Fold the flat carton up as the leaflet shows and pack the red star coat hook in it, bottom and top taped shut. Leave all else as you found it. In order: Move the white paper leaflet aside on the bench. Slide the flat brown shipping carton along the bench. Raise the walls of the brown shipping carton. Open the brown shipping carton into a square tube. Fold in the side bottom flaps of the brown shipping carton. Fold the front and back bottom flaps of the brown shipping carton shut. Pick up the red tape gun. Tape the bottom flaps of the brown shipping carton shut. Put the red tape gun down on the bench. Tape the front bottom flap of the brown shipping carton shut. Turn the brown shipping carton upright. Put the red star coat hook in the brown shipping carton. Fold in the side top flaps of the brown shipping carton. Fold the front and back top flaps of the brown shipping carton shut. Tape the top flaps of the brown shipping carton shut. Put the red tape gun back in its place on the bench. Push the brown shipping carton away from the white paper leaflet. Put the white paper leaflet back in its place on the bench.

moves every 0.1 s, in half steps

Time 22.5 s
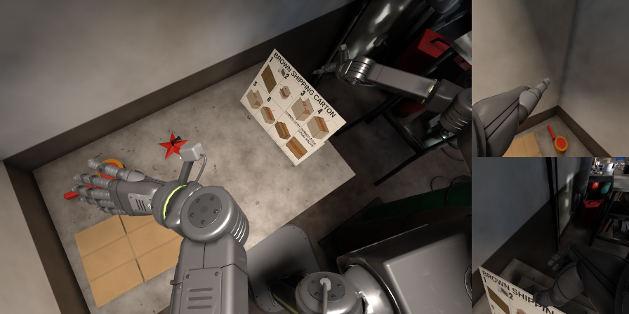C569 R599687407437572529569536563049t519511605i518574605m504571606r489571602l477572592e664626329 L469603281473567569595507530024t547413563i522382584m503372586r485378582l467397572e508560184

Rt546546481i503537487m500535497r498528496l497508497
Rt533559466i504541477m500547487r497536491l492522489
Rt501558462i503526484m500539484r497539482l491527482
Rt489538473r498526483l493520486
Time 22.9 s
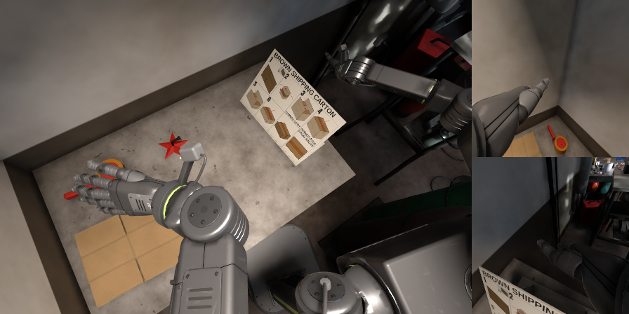C569 R599687407437572529569536563031t558575571i522617585m503620594r486613590l469596579e664626329 L469603281473567569595507530023t547413563i522382584m503372586r485378582l467397571e508560184

Ri501505495m500509493l497510491
Rt493507495m500507493r499505495l499505495
R501496496499500504500t496504498 L503500499501500498500
R498486493493504515500t497502499 L504506501507500485500e478522495
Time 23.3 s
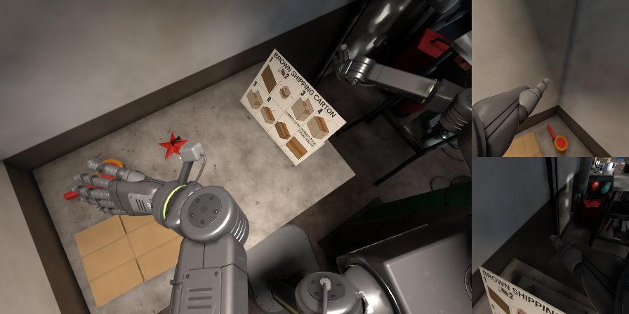C569 R599686407436571528569537563025t548587562i523620582m503628586r485621582l467603572e664626329 L469604281474567570595506531023t547413563i522382584m503372586r485378582l467397571e508560184

R497476489489508528500t498501501l499501498 L505514506513498473500e461544492
R495468484484512537500t500500501 L505520510518498462500e455552490
R493466481481514540500t500500501 L505524510521498458500i500498497
R491466481479514542500l500501499 L505524512521498458500
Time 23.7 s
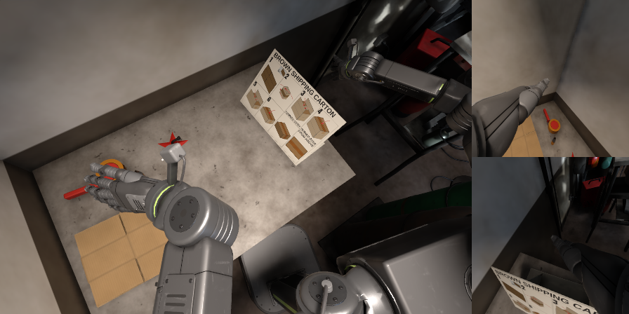C569 R598681405425560527563555554025t547587563i523620582m503629586r485621582l466602573e668626328 L470607283487563576593483531023t547413563i522382584m503372586r485378582l467397571e502567182

R493466481477514541500t501500500 L507524511521498458500
R493466481477514541500t499500500 L507524513523498459500
R495466482475516538500t499500500l500501498 L507526511523496459500
R491468481475516538500t498501500 L507526513523496459500
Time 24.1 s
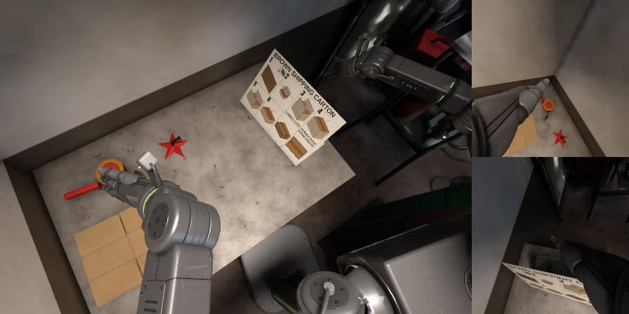C569 R596675402415545527553575540026t547587563i523620582m503629586r485621582l467603572e672626327 L471611286499554584586457528023t547413563i522382585m503372586r485378582l467397571e499573181

R491468481474516538500t500501500 L507526511523496459500
R490470478474516538500l500501499 L507526513523496459500
R488470477472516537500 L509526511523496459500
R489472476472516535500 L508526513523494459500
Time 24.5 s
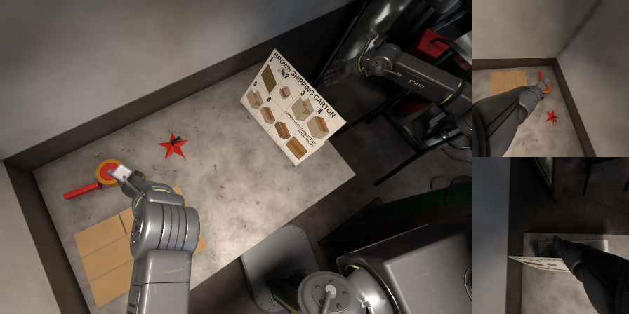C569 R594670399410530530538590522025t547587562i523620582m503629586r485621582l467604572e676627326 L472615288509541591572434523023t547413563i522382585m503372586r485378582l467397571e496579180

R487474475470516535500l500501498 L509526511523494459500e492516500
R486476472470516535500 L508528513523494459500e492514500
R486480472470516535500t499500500 L509528511525492460500
R486482471471516533500l500501499 L509528511525492460500
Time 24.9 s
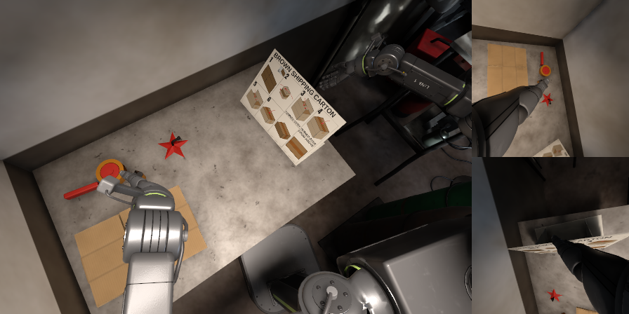C569 R591666395408518535520598503025t547587562i523620582m503629586r485621582l467603572e678628325 L473620291513525596553416515023t547413563i522382585m503372586r485378582l467397571e494582179

R484484470469514532500 L511528512525490460500
R483486467467514532500l499501499e508508494 L510528514523490459500
R481486467466514534500l499501498 L510528514523490461500
R481490467467516532500 L510528514523490461500
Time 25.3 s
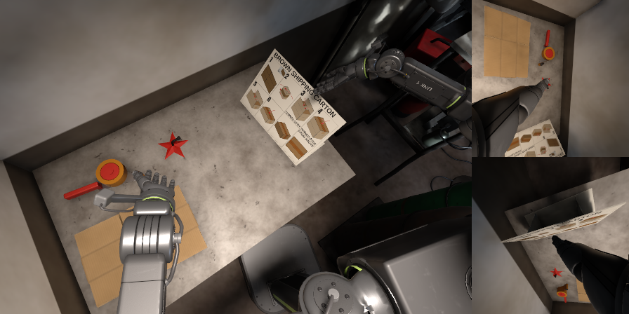C569 R588663390409508541501598483025t546587562i523620582m503629586r485621582l466604571e680630324 L475624294512509599531405505023t547413563i522382585m503372586r485378582l467397571e493586179

R481492467467516532500 L510528514523488461500
R481494467467516532500l500501499 L512530514521488460500
R481494467467514532500l500501499 L512530514521486460500
R481496467467514532500 L514530515521486460500
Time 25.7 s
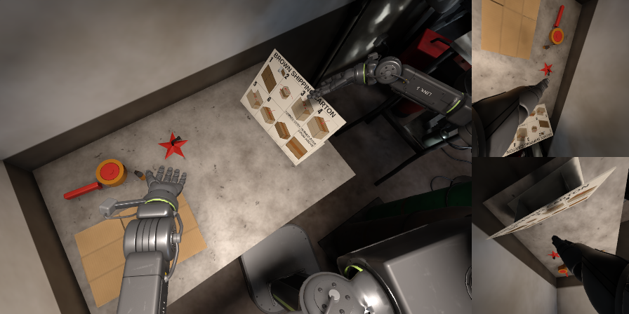C569 R584662385413501549481592465025t546587562i523620582m503629586r485621582l466604571e682633322 L476629297505494600509401493023t547413563i522382585m503372586r485378582l467397571e490589180

R481496467467514532500l500501498 L514530515521484460500
R482498465467516532500 L514528515519484460500
R482498465468516530500 L514528515519484460500
R481500467466516529500l500501499 L514528515519484460500
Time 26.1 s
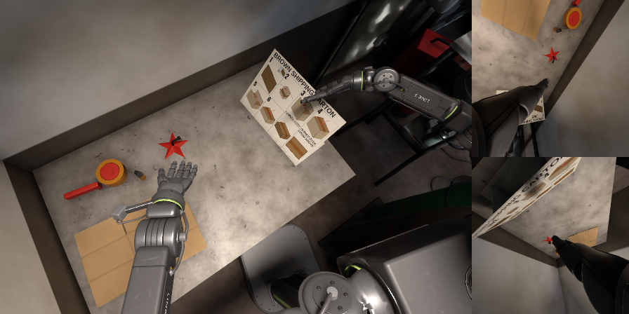C569 R581662380418496557462578451025t546587562i523620582m503629586r485621582l467603572e683636320 L478633300492482598487403482023t547413563i522382585m503372586r485378582l467397571e488590184

R481500467466516529500l500501499 L514528517517482459500
R481500467465516531500 L516530517515482459500
R481500467465516531500l500501498 L516530517515480459500
R479500466466516529500 L516530517513480460500
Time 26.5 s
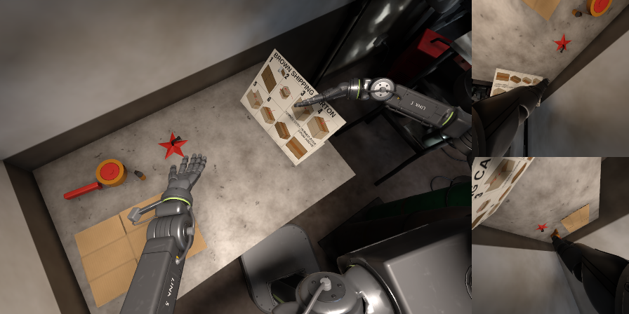C569 R578662376424495565447562442025t546587562i523620582m503629586r485621582l467604571e684640318 L479638303479477595469409472023t547413563i522382585m503372586r485378582l467397571e485586191

R480500464466516529500 L514528517511480459500
R480502464468518530500l499501499 L514528517511480459500
R481504467466518529500l499501499 L516528517509478459500
R481506467466518527500 L516530517507478458500
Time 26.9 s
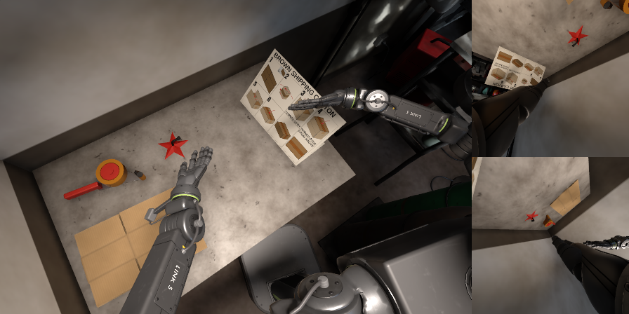C569 R574663370433497574430536438025t546587562i523620582m503629586r485621582l466604571e684643316 L481643306460479589451423460023t547413563i522382585m503372586r485378582l467397571e481591196

R481506467466518527500l500501499 L516530517507478458500
R480508469466518527500 L515528519505478458500
R480510469466520527500 L517528520503478457500
R482514469464520527500 L517528520500480458500
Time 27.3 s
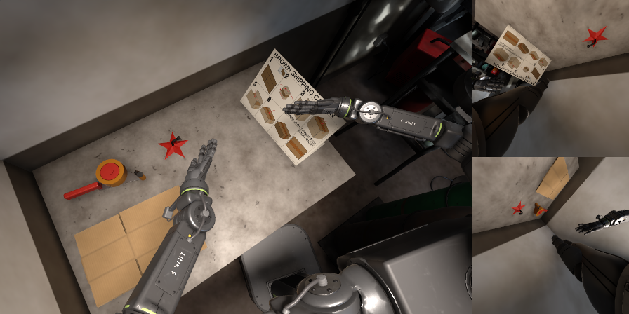C569 R571665365442503581419512442025t546587562i523620582m503629586r485621582l466604571e683646315 L482649310445488583439438451023t547413563i522382585m503372586r485378582l467397571e478598200

R484514472464522527500 L515528519500480458500
R486518472465522525500 L515528519500480458500
R485518474467522525500 L514528521499478458500
R487522475465522525500 L516528522497480457500
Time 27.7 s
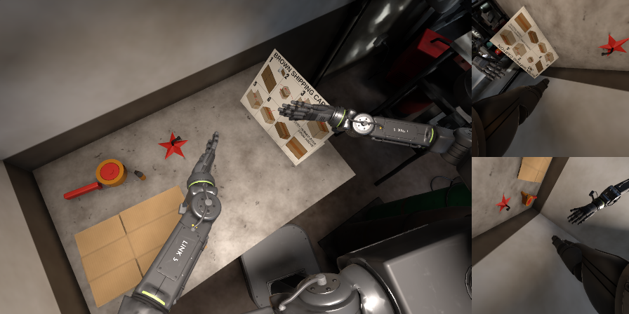C569 R568668361452513587413489453025t546587562i523620582m503629586r485621582l466604571e681649315 L484654313434503575432454443023t547413563i522382585m503372586r485378582l467397571e476606204

R488522479466522523500 L514528521495480456500
R488524479466522523500 L514528521495480456500
R489526482466524523500 L514528521492480458500
R491526482464524522500 L514528523492482458500
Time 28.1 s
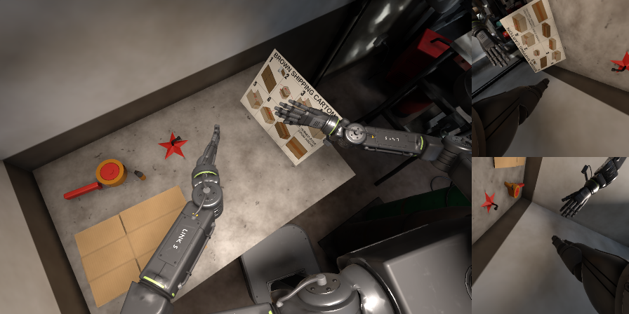C569 R566672359460523588410471467025t546587562i523620582m503629586r485621582l466604571e677655312 L485659316429521568430467437023t547413563i522382585m503372586r485378582l467397571e476616207

R492526485464526520500 L514528523490482457500
R492526487465526518500 L514530523490484457500
R493528487465526518500 L514530523488482457500
R493530489463526518500 L514530523488484457500
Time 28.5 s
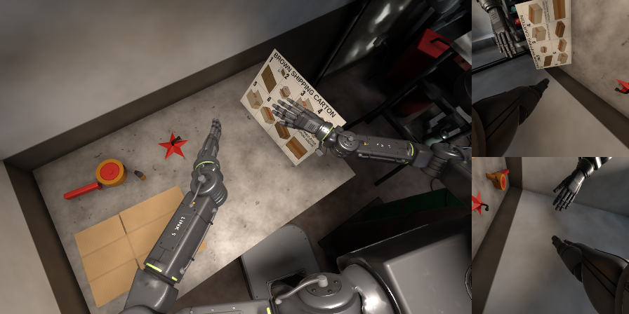C569 R565677357469538587411456488025t546587562i523620582m503629586r485621582l466604571e673661309 L487665320431542558430481431023t547413563i522382585m503372586r485378582l467397571e476624212

R493530489463526518500 L513530525488484457500
R495528490464526516500 L513532525488484457500e508548534
R495528490464526516500 L513532527488484458500
R495528490462526513500 L513534527486484458500
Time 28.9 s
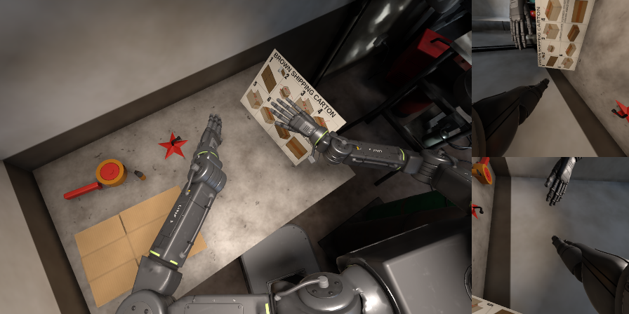C569 R563684355478556580417447515025t546587562i523620582m503629586r485621582l466604571e668666305 L489672325440565547435494424023t547413563i522382585m503372586r485378582l467397571e477631217

R494528492462526513500 L513534527486482458500
R496530492462526513500 L513536527486482458500
R496530492463528511500 L514536528486482458500
R496528492461528511500 L514538529486482458500
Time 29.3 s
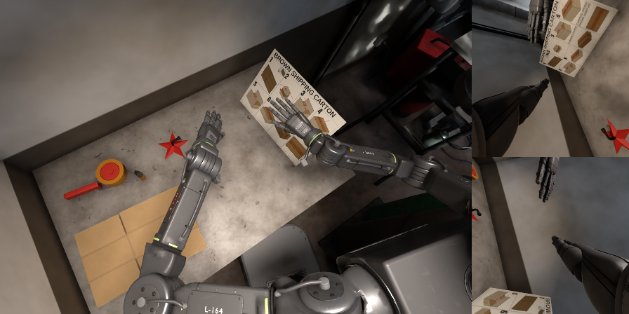C569 R562689354485571569425447539025t546587562i523620582m503629586r485621582l466604571e662670302 L491679330454582535443503418023t547413563i522382585m503372586r485378582l467397571e479637224

R496528492462528509500e463512492 L514538529485480460500
R494530492462526509500 L514540529487478460500
R495530494462526509500 L513542531487478460500
R495530494460526506500 L515546532489476463500
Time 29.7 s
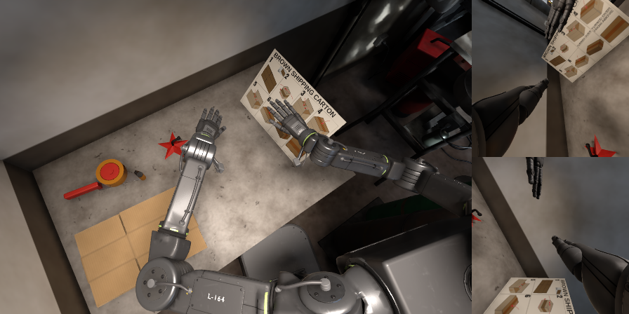C569 R561695352491585553435455561025t546587562i523620582m503629586r485621582l466604570e656672301 L494687335471593523455508411023t547413563i522382585m503372586r485378582l467397571e481643231

R496528492460526506500 L515548534489474463500
R496530492461526505500 L516550534490470465500
R496530492459526504500 L516552534489468467500
R495532494459528504500 L518554537491466470500
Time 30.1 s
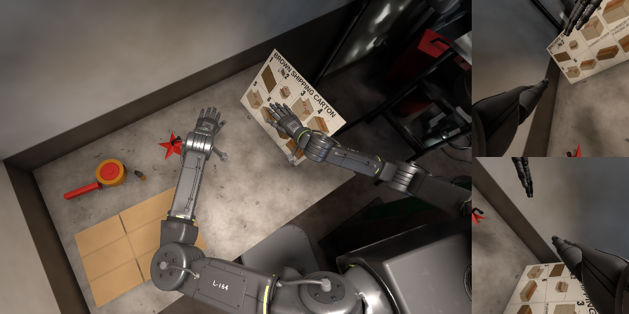C569 R560701351495595532447470579025t546587562i523620582m503629586r485621582l466604570e650674299 L496696341488598513472509404023t547413563i522382585m503372586r485378582l467397571e486650238

R495532494460526502500 L518554537492462472500
R495532494460526502500 L517556539495460477500
R495530494462524501500 L518554535495460482500
R497520495473518500500 L515540526497470491500
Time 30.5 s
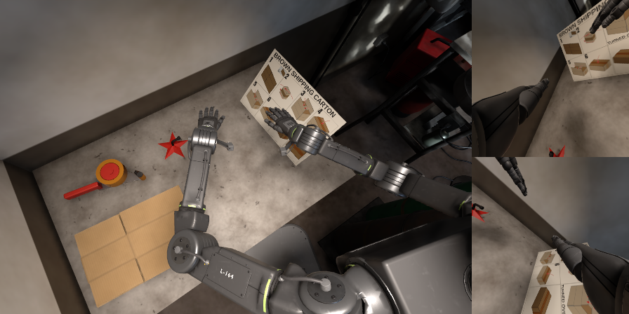C569 R559707350497599510460489591025t546587562i523620582m503629586r485621582l466604570e642674298 L499706347500600508496508400023t547413563i522382585m503372586r485378582l467397571e493656245

hold
hold
hold
hold
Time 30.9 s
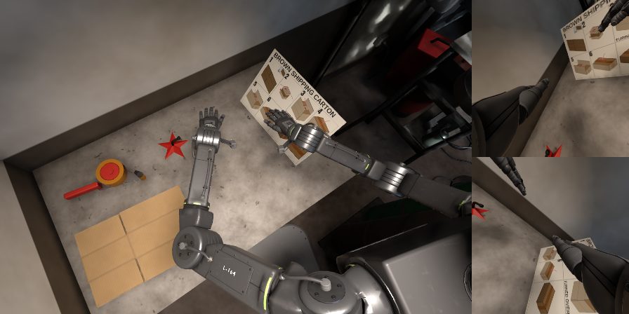C569 R559707349498600506462493592025t546587562i523620582m503629586r485621582l466604570e640674297 L500708348500600507500507400023t547413563i522382585m503372586r485378582l467397571e495658247

hold
hold
hold
L505496497
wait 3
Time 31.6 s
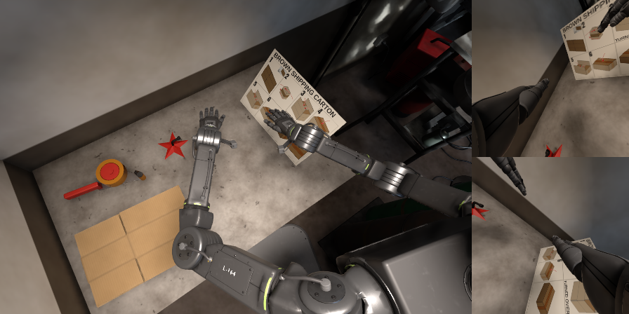C569 R559707349498600507462493592025t546587562i523620582m503629586r485621582l466604570e640674297 L500707348500600507500507400023t547413563i522382585m503372586r485378582l467397571e495658247

hold
B498502503
B494509511
B487519523
B480530535
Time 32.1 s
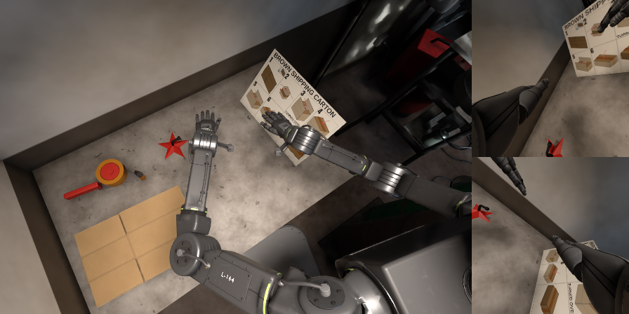C569 R556708347497600506460493592025t546587562i523620582m503629586r485621582l466604570e635674295 L497707344499600507502507400023t547413563i522382585m503372586r485378582l467397571e492658240

B473539546
B467545554
B463550561
B461553565
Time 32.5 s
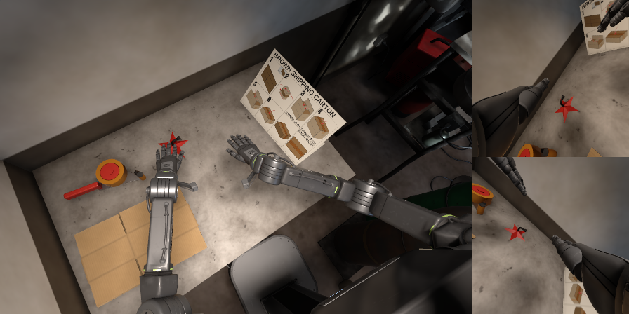C569 R522707317497600506446493584025t546587562i523620582m503629586r485621582l466604570e611674280 L464708305498600507518507402023t547413563i522382585m503372586r485378582l467397571e478658204

B460554567
B460553565
B463551562
B467546556
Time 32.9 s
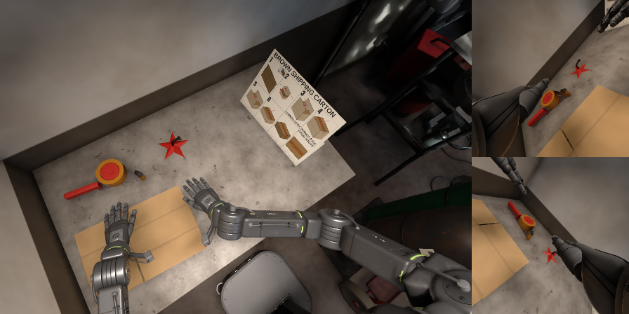C569 R491707277496600506432493573025t546587562i523620582m503629586r485621582l466604570e585674258 L436707254497600507536507407023t547413563i522382585m503372586r485378582l467397571e468658159

L505498504500500500500 B472539548
R506500505499500502500 B478531537
B485521525
L506498506 B493511513
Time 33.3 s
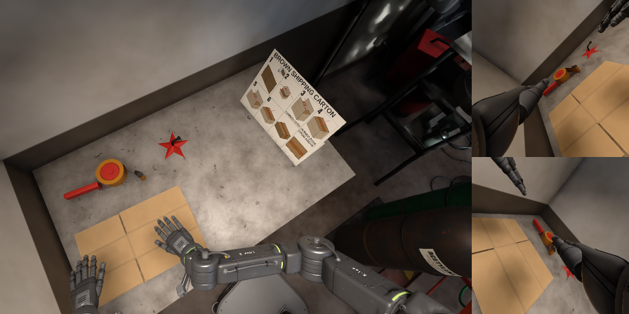C569 R476707250495600505424493564025t546587562i523620582m503629586r485621582l466604570e572674242 L424707221497600507546508412023t547413563i522382585m503372586r485378582l467397571e466658131

hold
hold
hold
hold
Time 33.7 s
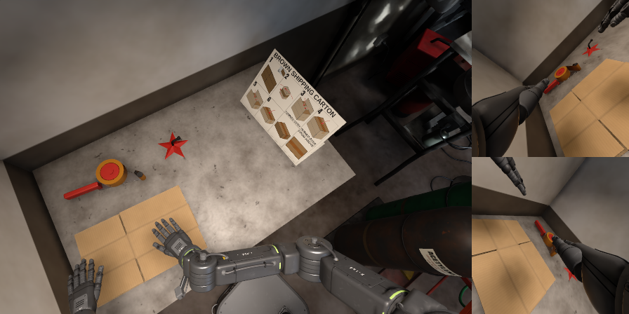C569 R475708250495600504423493564025t546587562i523620582m503629586r485621582l466604570e571674241 L423708221497600506547507412023t547413563i522382585m503372586r485378582l467397571e466658129

hold
hold
hold
hold
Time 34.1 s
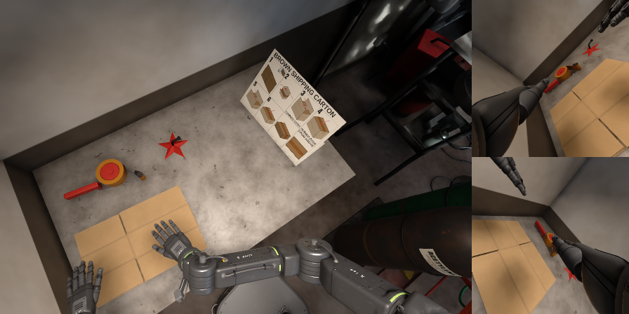C569 R475707248495600505423493564025t546587562i523620582m503629586r485621582l466604570e571674241 L423707219497600506547507412023t547413563i522382585m503372586r485378582l467397571e466658128

hold
hold
hold
hold
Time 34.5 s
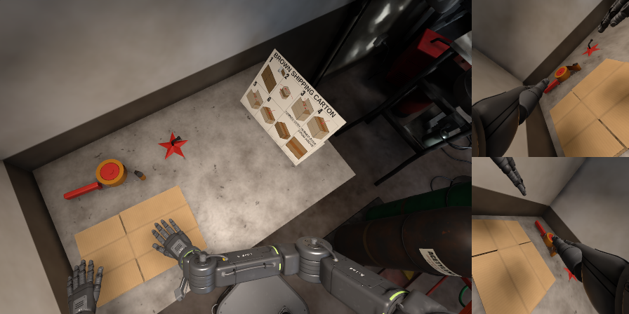C569 R475707249495600504423493564025t546587562i523620582m503629586r485621582l466604570e571674241 L423707220497600506547507412023t547413563i522382585m503372586r485378582l467397571e466658128

R503502500 L503502500
R503514500e497514500 L503512500e500514506
R504528501e497528500 L504526501e499530504
R503544500e497544500 L503542500e500546503
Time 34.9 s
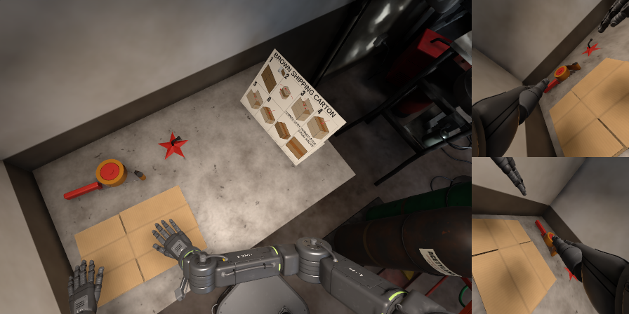C569 R475709249495600504423493564025t546587562i523620582m503629586r485621582l466604570e571676241 L423709220497600506547507412023t547413563i522382585m503372586r485378582l467397571e466660129

R503556500e499552499 L503556500e501554504
R503562500e499554499 L503562500e503558506
R503560500e499554499 L503560500e501556504
R503554500e497554500 L503554500e501554504
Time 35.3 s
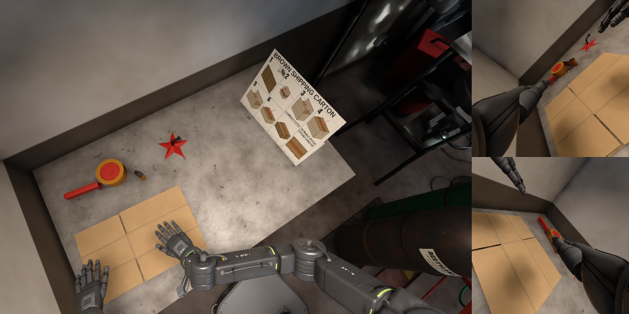C569 R475718249495600504423493564025t546587562i523620582m503629586r485621582l466604570e571685241 L423718220497600506547507412023t547413563i522382585m503372586r485378582l467397571e466669129

R503552500e497552500 L503552500e500554503
R503552500e497552500 L503552500e500554503
R503552500e497552500 L503552500e500554503
R503552500e497552500 L503552500e500554503
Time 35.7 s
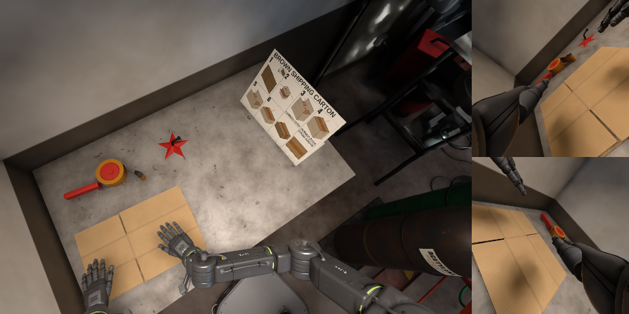C569 R475729249495600504423493564025t546587562i523620582m503629586r485621582l466604570e571694241 L423729220497600506547507412023t547413563i522382585m503372586r485378582l467397571e467678129

R503550500e499552501 L503550500e500554503
R503552500e499552501 L503550500e500554503
R503550500e499552501 L503550500e500554503
R503552500e499554499 L503552500e500554503
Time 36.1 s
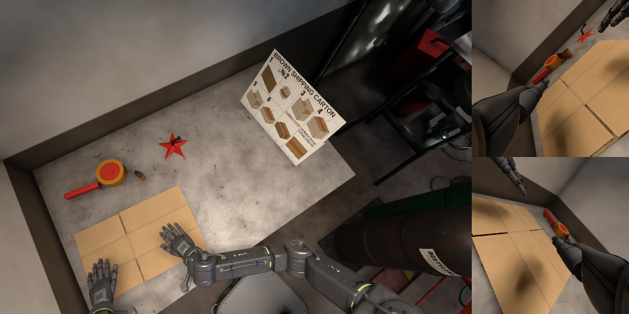C569 R475738249495600504423493564025t546587562i523620582m503629586r485621582l466604570e571703241 L423737220497600506547507412023t547413563i522382585m503372586r485378582l467397571e467687129

R503552500e499554499 L503550500e500554503
R503546500e499552501 L503544500e499552501
R503534500e497544503 L503532500e497544500
hold
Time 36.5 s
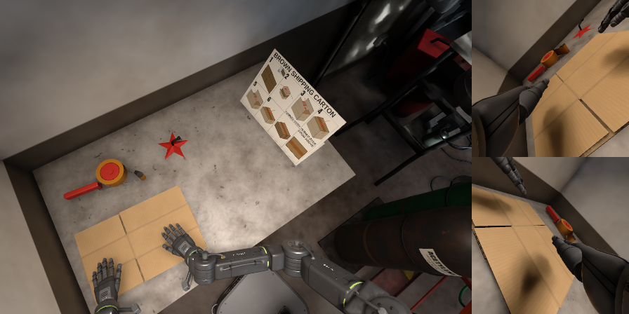C569 R475746249495600504423493564025t546587562i523620582m503629586r485621582l466604570e571711241 L423745220497600506547507412023t547413563i522382585m503372586r485378582l467397571e466696129

hold
hold
L504500499
hold
hold
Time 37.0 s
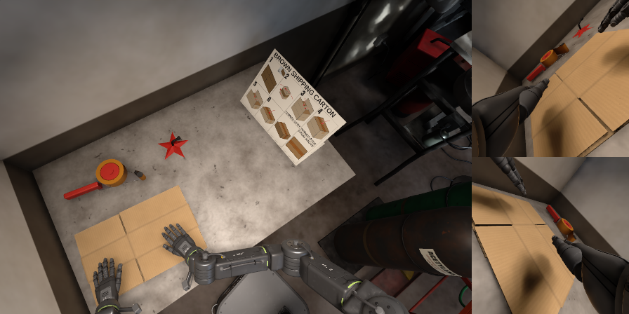C569 R475746249495600504423493564025t546587562i523620582m503629586r485621582l466604570e571713241 L423746220497600506547507412023t547413563i522382585m503372586r485378582l467397571e466697129

hold
R489518483500502500500 L486518486
R475540469 L473540473500502500500
R476568467 L473568473
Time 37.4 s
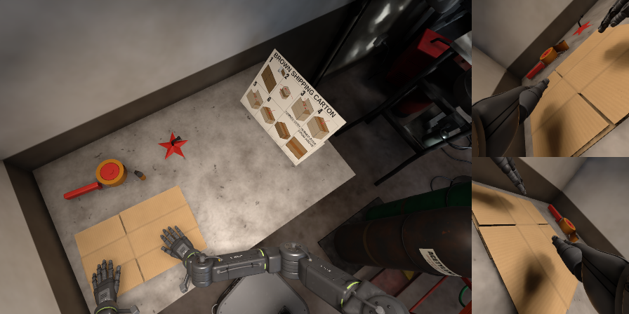C569 R472750246495600504424493564025t546587562i523620582m503629586r485621582l466604570e569713239 L421750217497600506546507412023t547413563i522382585m503372586r485378582l467397571e466697128

R486584480 L485584482
R499588493 L497586494
R504578499 L503576500
R504562501 L504560501500500503500
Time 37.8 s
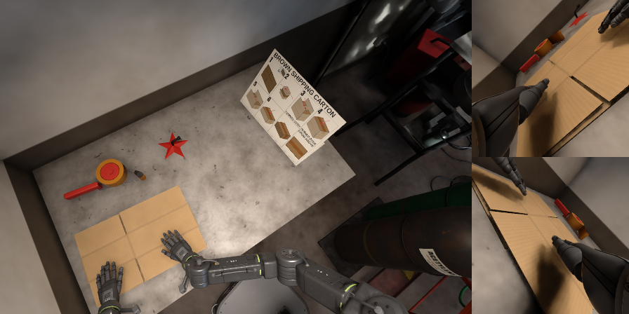C569 R471764244495600504424493565025t546587562i523620582m503629586r485621582l466604570e567714234 L419764216497600506546507412023t547413563i522382585m503372586r485378582l467397571e469701132

R506544503 L506544500
R517526509500498500500 L520526506500498503500
R535514521500494500500i500500499 L540512512499494501500i501498497m501500500
R558510541499492499500m500497504r500499501e556510543 L568508523497490500500
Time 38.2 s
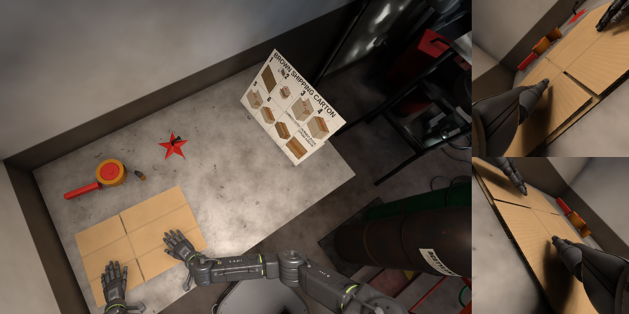C569 R473768246494600506422491563028t546587562i523622580m505632581r486623580l466604570e569715234 L422768217496600507548508413026t547413563i520380582m502369583r485378582l467397571e471703133

R579508557497490497500i499499501e577508556 L592506533497488497500i503499498
R590506563497488497500m498496505e587504560 L604504537499488499500r500499499
R593506563497488497500m498495506r499497503e592498559 L609504539496488499500i503500499m502503503r500501500
R593504563497488497500m497495507 L609504539497488500500i504500499m503503504r500501501
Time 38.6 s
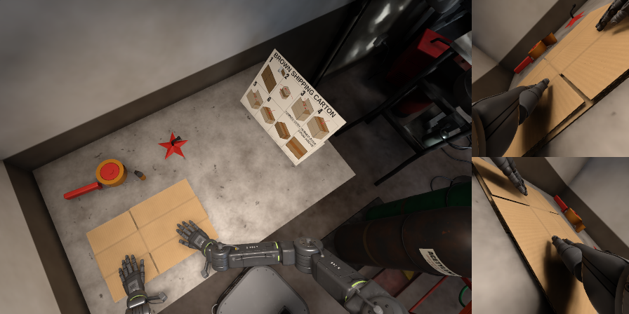C569 R487768256493600506418491557028t546587562i523622579m505632581r485623580l466604570e583716243 L438768223495600507554509417026t547413563i521379581m503369582r485378581l467397571e478710132

R593504563496488496500i499498503m498494507r499497504 L609504539496488499500i503503502
R592504564496488496500i499498503m498493508 L609504539497486497500i504501499m503505506
R592506564496486496500i499497504m498493508r500497504 L609502539497486497500i503503501m503505506
R592506564496486496500i500498502m498492509 L609504539497488497500i503501498m502505507
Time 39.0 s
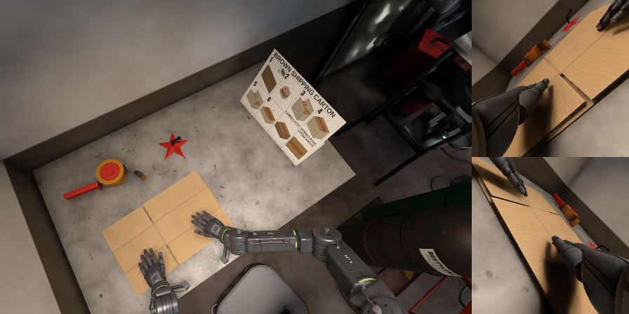C569 R502768266492600505414491550027t546587562i522621581m504632582r485623581l466604570e598714252 L456768230495600507561509421026t547413563i523379581m504369583r485378581l467397571e488717135

R590506563496488496500m498492509r500497503 L607504540496488499500i502501499
R590506563497488494500m498491510 L609504542496488499500i501499496m502506507e561524539
R589508561497488494500i500498503m498490510 L606504539496488499500i500500499m502505506
R577508553497490494500m498490510r500497503 L590504534497490497500i499500500m503506507
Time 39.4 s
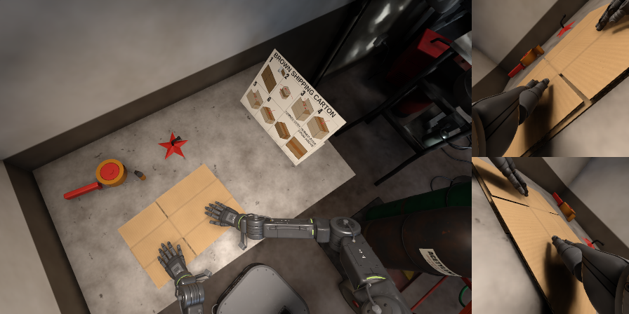C569 R515768276492600505410490543026t546587562i522621581m504631583r485622582l466604570e611707259 L473769236494600506567509426027t547413563i525379578m503368582r485378581l467397571e499721140

R562504543496492496500m498490510 L572500527497492497500i498500503r501501501
R539488526i499496504 L545484517i498500503m503507508
R521466513i499498501m498490510 L524462507i499500502r501502502
R508434503m498490510e514464528 L507430501i499501502m502507508r500501501
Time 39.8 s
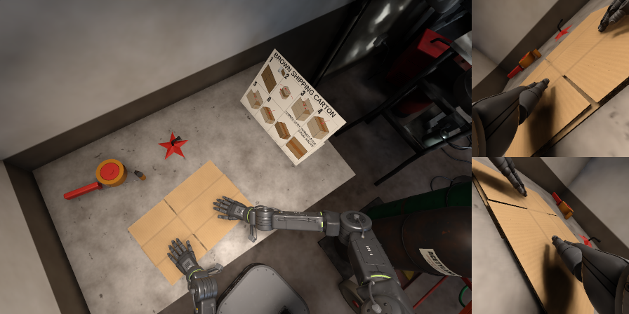C569 R522765281492600503409491540021t546587562i522618584m503624590r485619584l466604570e618702262 L480765239494600505569508428024t547413563i523379580m506374589r486379583l467397571e504723144

R503410497i500502497m499492507r500502499e513458533 L501408499r499500500
R501424496m501503498r500502498 L500424497m499498498
R501454496500500497500m501507493r500502498 L501456496m498496495r500499499
Ri501501499m501508493
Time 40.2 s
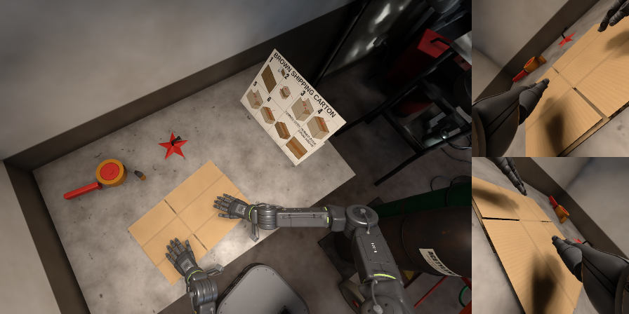C569 R522754281493600503409493541023t546587562i522619582m503625590r485621583l466604570e620696267 L481754239495600505569507428024t547413563i522379582m504373588r485378582l467397571e503722145

Rm501505495
Rm501503497
hold
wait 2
R499500496 L499500496
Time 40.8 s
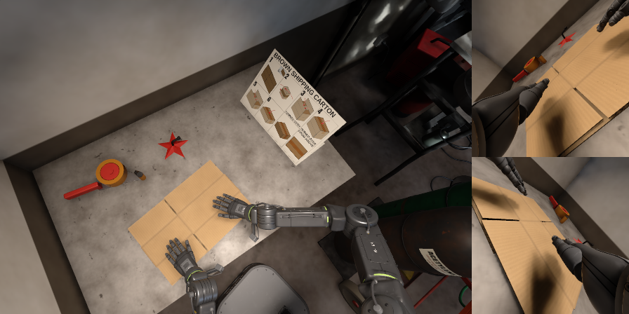C569 R522754281494600503409493541025t546587562i523620581m504629586r485622582l466604570e620696267 L481754239495600505569507428025t547413563i522379582m504372586r485378582l467397571e503722145

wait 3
R500498497
hold
hold
R482480507504512510500 L496492499499496490500
